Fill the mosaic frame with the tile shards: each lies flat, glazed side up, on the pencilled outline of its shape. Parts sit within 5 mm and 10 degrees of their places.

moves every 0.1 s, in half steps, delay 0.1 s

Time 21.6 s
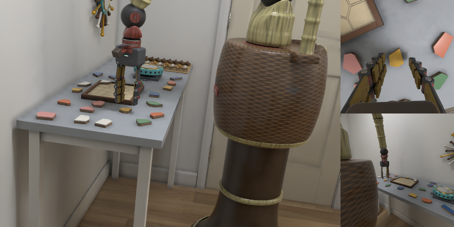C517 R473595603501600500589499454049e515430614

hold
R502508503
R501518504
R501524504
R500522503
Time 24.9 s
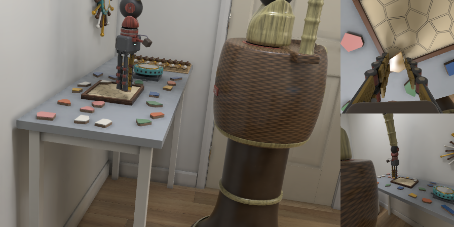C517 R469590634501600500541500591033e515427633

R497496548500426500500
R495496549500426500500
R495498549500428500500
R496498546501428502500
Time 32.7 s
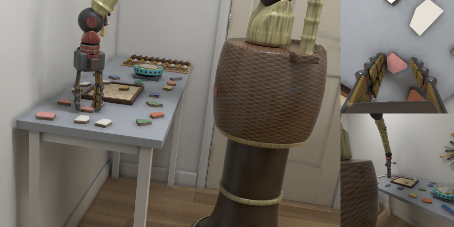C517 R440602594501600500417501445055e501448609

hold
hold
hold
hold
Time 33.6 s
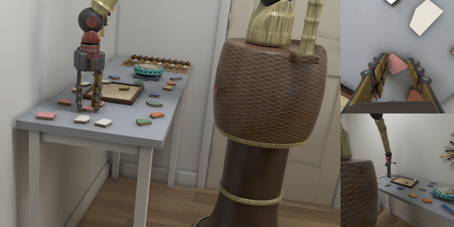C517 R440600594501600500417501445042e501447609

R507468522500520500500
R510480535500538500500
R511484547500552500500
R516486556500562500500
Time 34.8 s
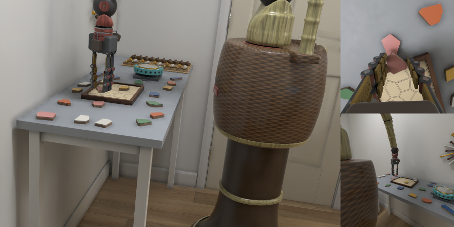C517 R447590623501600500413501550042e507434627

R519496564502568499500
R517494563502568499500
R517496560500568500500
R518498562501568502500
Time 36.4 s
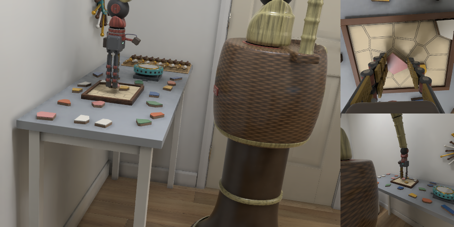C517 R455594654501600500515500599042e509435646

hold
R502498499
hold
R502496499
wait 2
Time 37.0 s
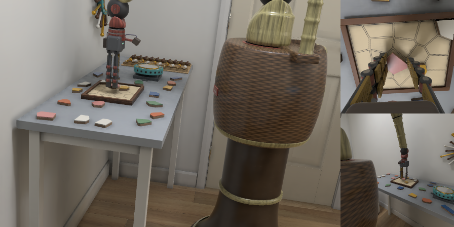C517 R455594654501600500515500599042e508435646

R502498499
R502502499
R502508499498500501500
R502510499
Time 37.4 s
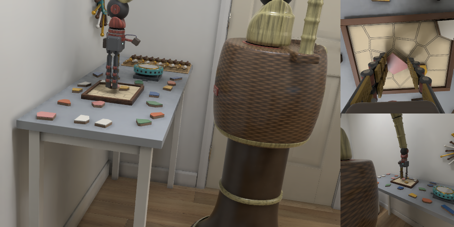C517 R455595653501600500515500599042e508435646

R503512500
R503512500
R503508500
R502504499500500500506
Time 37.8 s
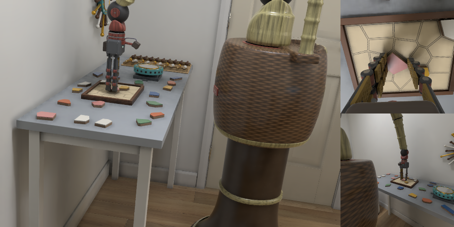C517 R455598653501600499515501599042e507437646

hold
hold
hold
hold
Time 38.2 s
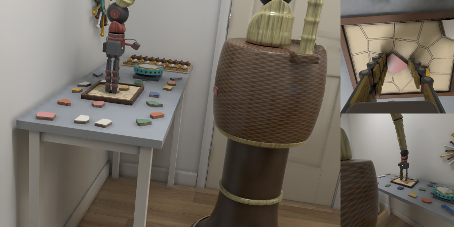C517 R455599653501600499515501599049e507438646

hold
R501494502
R501484502
R502472503500500500519
R509470511500498500500
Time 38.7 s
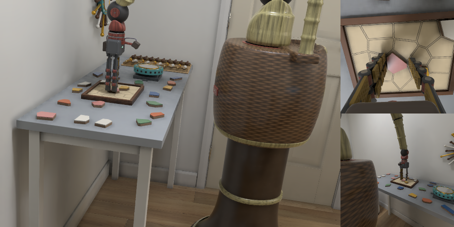C517 R455597654501600499515501599048e507437646

R517474528500492500500
R525478551500486500500
R533484571500482500500
R539488586500480500500
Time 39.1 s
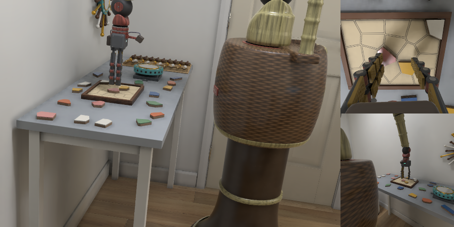C517 R459592661501600499508501600063e511433650

R544492592502478499500
R544494595503476500500
R544496592503476500500
R544498592502476499500
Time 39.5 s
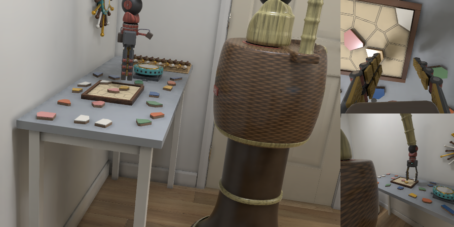C517 R467591681500600499492501600067e516431661

R544500592502478499500
R539504586502480499500
R535508574503480500500
R528514555503486500500
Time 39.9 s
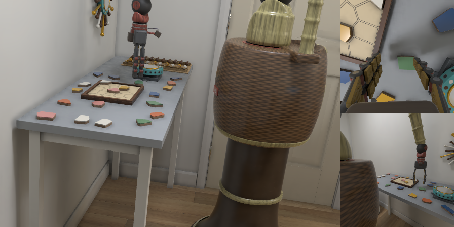C517 R475592699501600499476501597067e520432673

R519518534502492499500
R510512515502496499500
hold
hold
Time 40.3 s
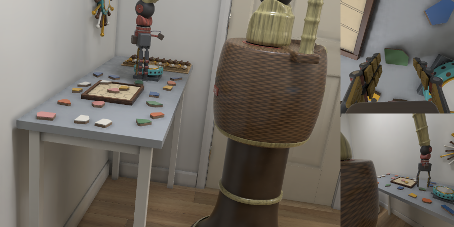C517 R478596706501600499470501595067e521435679

hold
hold
R500506497
R499516496
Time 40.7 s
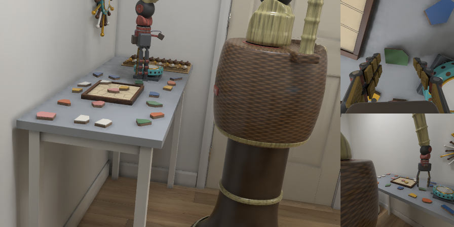C517 R478596706501600500470501596067e521435679

R500522497
R500520500501498502500
R502514499
R503508498500500500486
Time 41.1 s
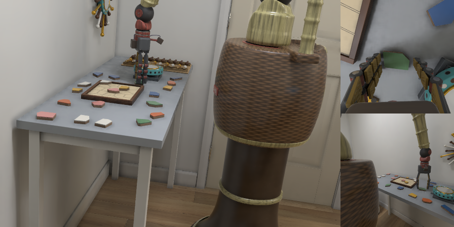C517 R478601706501600500470500595067e520438680

R503502498
hold
hold
R502496499
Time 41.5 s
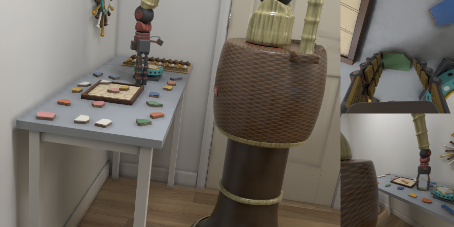C517 R478602706501600500470501595064e519440680

hold
R502494499501500502496
R502476499
R502454496498502501500
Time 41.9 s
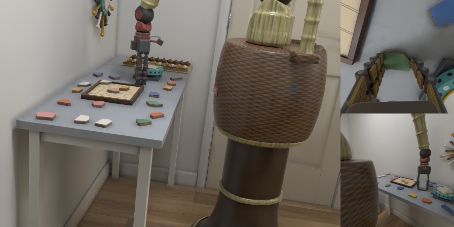C517 R478601706501600500470500595055e519439680

R496442485498510501500
R492444471500520500500
R485462445500536497500
R478480426499552498500
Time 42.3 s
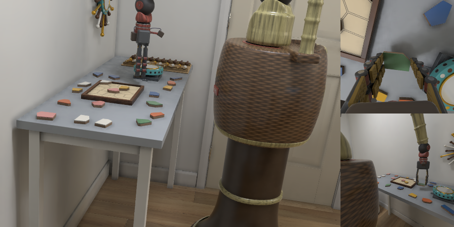C517 R477591702500600500480500598055e522432676

R472494413500562500500
R471500408498566501500
R472500405498568501500
R472500405498570501500
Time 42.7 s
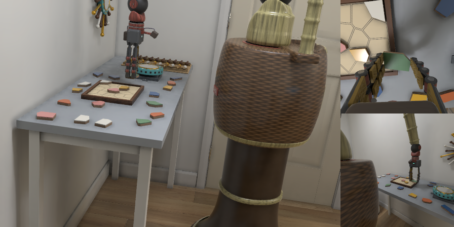C517 R471590684501600500525499597055e519430665

R470498404498570501500
R470496404498570501500
R470494404498570501500
R470492404498570501500
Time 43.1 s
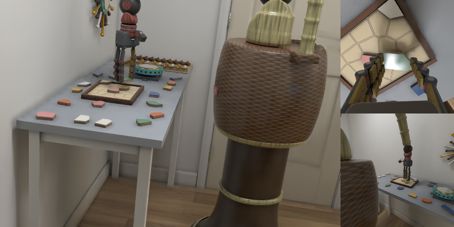C517 R464591664501600500568499573055e515430654

R472492405498568501500
R471494408498568501500
R475498413498564501500
R477504422498556501500
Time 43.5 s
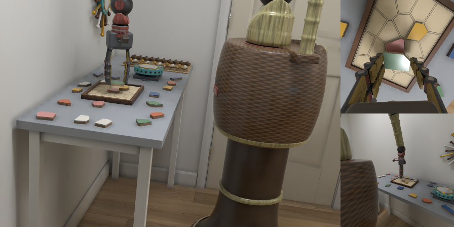C517 R458590645501600501595499532055e512430641

R483516442498542501500
R490524465497528500500
R499518486497514500500
hold
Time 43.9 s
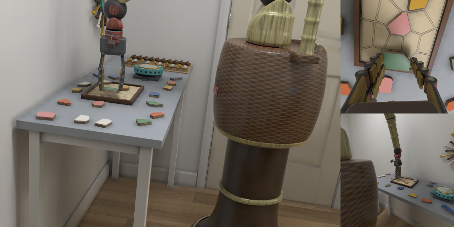C517 R455594634502600500600498505055e509434634

hold
hold
hold
hold
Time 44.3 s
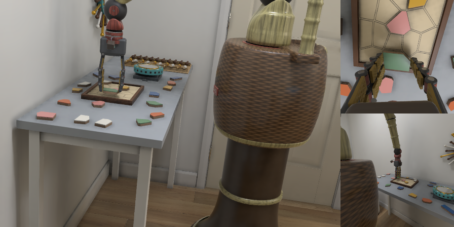C517 R455594634501600499600499504055e508435634

R500498500
R500502500
R500506500
R501510502
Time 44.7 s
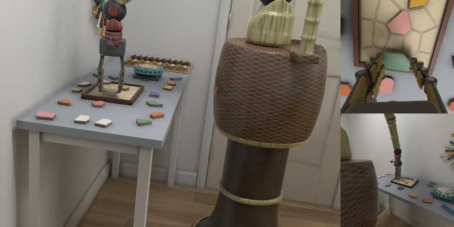C517 R455595634501600500600499504055e508435634

R501514502
R503514500
R503508500
R500502500501500502510
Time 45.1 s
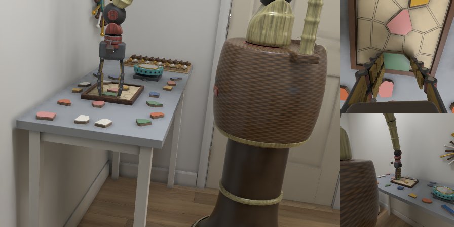C517 R455598634501600500600499504055e506438634

R500498500501500502507
hold
hold
hold
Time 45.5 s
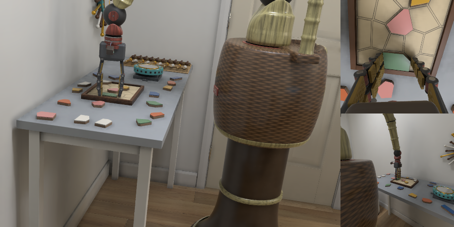C517 R455599633501600500600499504061e506438633

hold
R501494502
R501484502
R502472499498500501489
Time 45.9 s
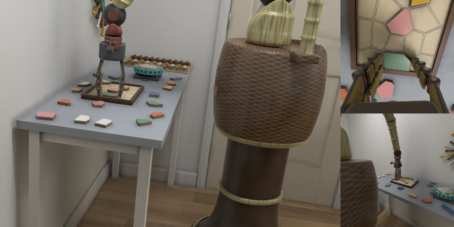C517 R454598633501600500600499504062e506438633

R500468487498502501500
R498472471
R491480446502506499500
R485484425502508499500
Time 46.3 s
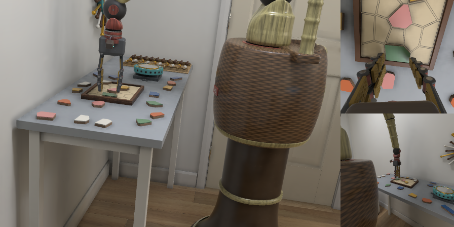C517 R454593630500600500600500503051e508434632

R485490410500510500500
R484494406498510501500
R483496404497510500500
R482496402499510498500
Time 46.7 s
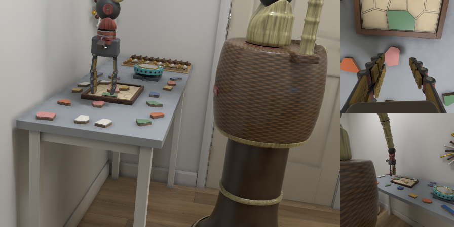C517 R450592611500600500600500496051e508435621

R482498402500510500500
R483502404498510501500
R483504404498510501500
R483506407498510501500
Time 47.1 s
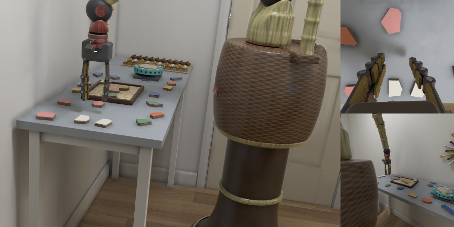C517 R446592590501600501599499488051e507439609

R485508413498510501500
R485506423498508501500
R490506445497506500500
R496504465497504500500
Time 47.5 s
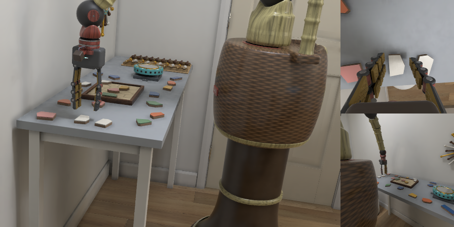C517 R443594572501600501598499482051e506444598

R499500486
R500498497
hold
Re489502496
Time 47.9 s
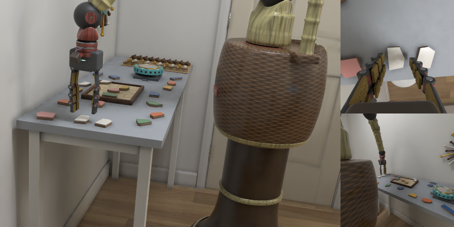C517 R442595569501600500598499481051e506447596

hold
hold
R502506499
R502516499
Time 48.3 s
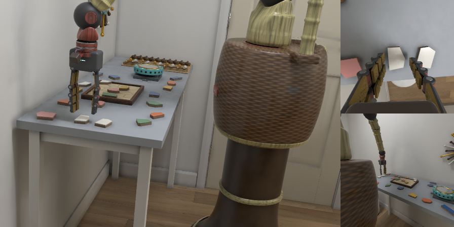C517 R442596569501600500598499481051e505446596

R501524502500498500500
R501522502
R501514502
R501508502498500501485
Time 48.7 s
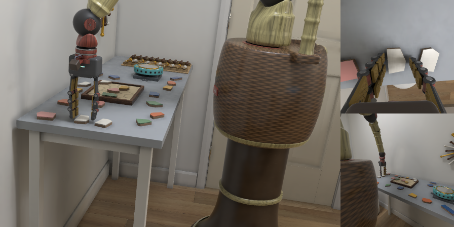C517 R442601568501600500598499482051e504450595

hold
R502498503
hold
hold
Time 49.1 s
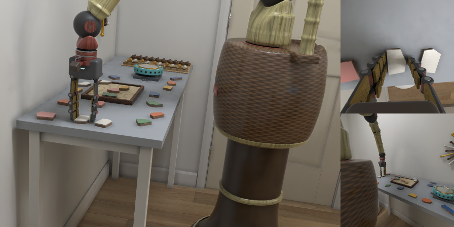C517 R442602569501600500598499482043e503451595

hold
R501492502
R501474502501500502497
R502454503501498502500
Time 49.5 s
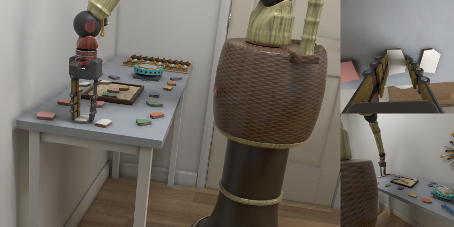C517 R442601569501600500598499482038e503451595

R502452516500490500500
R502466534499480498500
R500480558500462500500
R499486580500448500500
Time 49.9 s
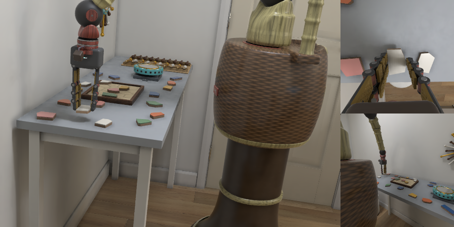C517 R442594573501600500600499492038e505445598

R501488596500436500500
R502488603502432499500
R503490604502430499500
R500488604500428500500
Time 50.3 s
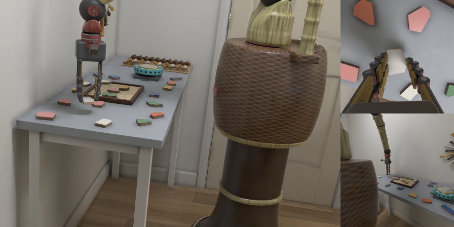C517 R442592592501600500593499537038e505441608

R500488604500428500500
R500486604503428500500
R500490604503430500500
R500492601500430500500
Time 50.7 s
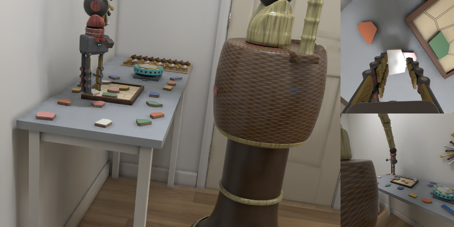C517 R441590614501600500562500578038e505438620

R501498596500434500500
R501504586503442500500
R501516563503456500500
R500522538501472502500
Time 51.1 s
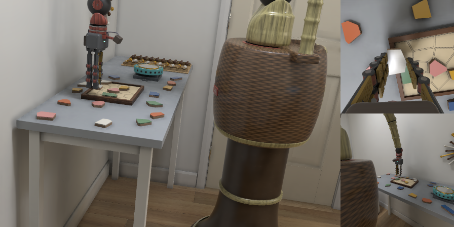C517 R441591632501600500523500597038e504437632

R501518517500486500500
R502504506
hold
hold
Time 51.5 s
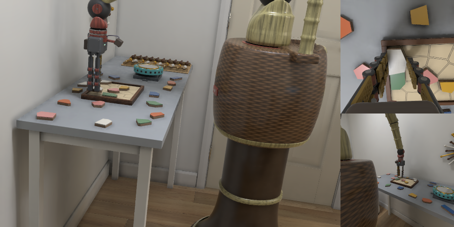C517 R440594636501600499513500599038e503440635

hold
hold
R500500500
R502502499
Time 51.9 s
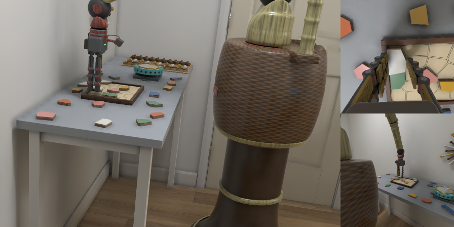C517 R441594636501600500514500599038e503440635

R502506499
R503510500
R503512500
R503512500
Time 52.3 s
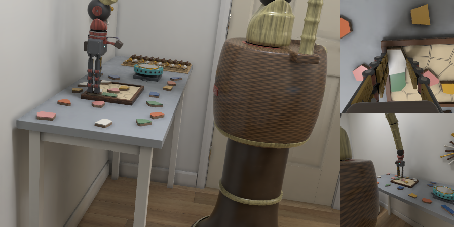C517 R441596636501600500514500599038e502441635

R501508502
R501504502501500502507
hold
R502496499500500500500
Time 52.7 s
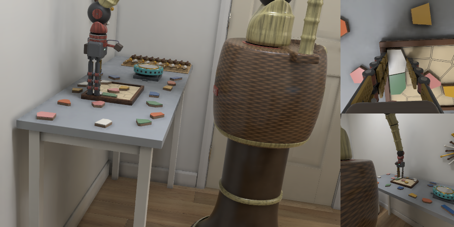C517 R441599636501600500513500599038e501443635

hold
hold
hold
hold
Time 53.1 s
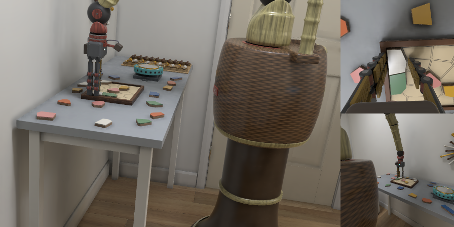C517 R440598636501600500514500599046e501443635

R503486500
R502474503500500500530
R500468516
R500474533500498503500
R497480558501496504500
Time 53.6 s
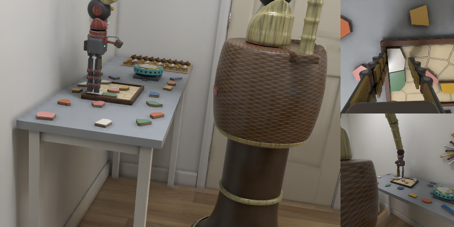C517 R440595637501600500513500599046e502441635

R496486579499494506500
R494490593499494506500
R493494602499494506500
R492494603502494506500
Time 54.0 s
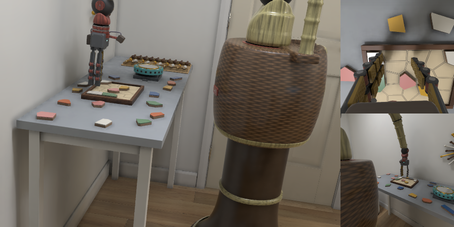C517 R439592651497600499510501600062e504439644

R493494602502494506500
R493492602501492507500
R493492602501492507500
R495494601502494506500
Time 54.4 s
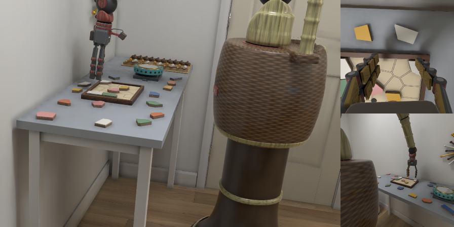C517 R437592673493600499505502600076e506440657

R495494601502494506500
R495496601502494506500
R492496600502494509500
R494500599503494508500
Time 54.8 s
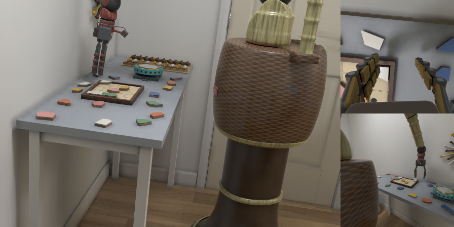C517 R435591694489599498500502600076e507443669

R494504599503494508500
R493508592502494506500
R497512581502494506500
R498512560
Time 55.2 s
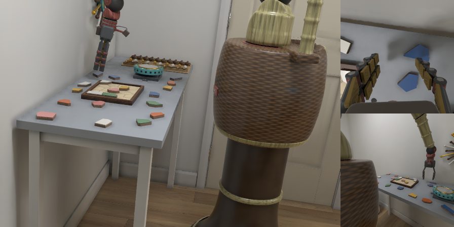C517 R433593715484599498495501600076e509450680

R498512537502498503500
R500506516
R502500503501500502500
hold
